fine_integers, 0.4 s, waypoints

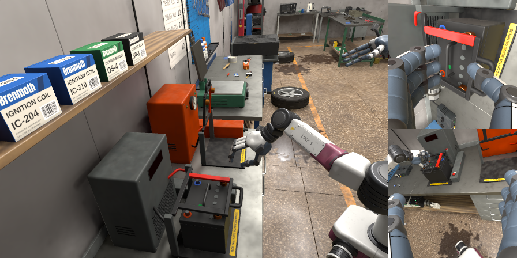R 372 -31 1401, 45 82 -37, 76 -56 -32, 126, tips 0 -75 145, 23 74 147, 0 74 147, -23 74 147. L 477 614 1152, 54 38 -75, -61 -43 -66, 34, tips 0 29 144, 23 -23 146, 0 -23 146, -23 -23 146. Camera -41 1183 1730, 70 -51 -49, -63 -77 -9
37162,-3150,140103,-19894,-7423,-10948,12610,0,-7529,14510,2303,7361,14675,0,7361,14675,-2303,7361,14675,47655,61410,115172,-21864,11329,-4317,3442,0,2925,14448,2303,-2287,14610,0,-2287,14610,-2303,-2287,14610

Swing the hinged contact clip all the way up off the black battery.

37168,-3146,140108,-19904,-7415,-10960,12610,0,-7528,14510,2303,7360,14675,0,7360,14675,-2303,7360,14675,39586,64114,112172,-21900,11288,-4223,3249,0,2607,14497,2303,-2440,14700,0,-2440,14700,-2303,-2440,14700
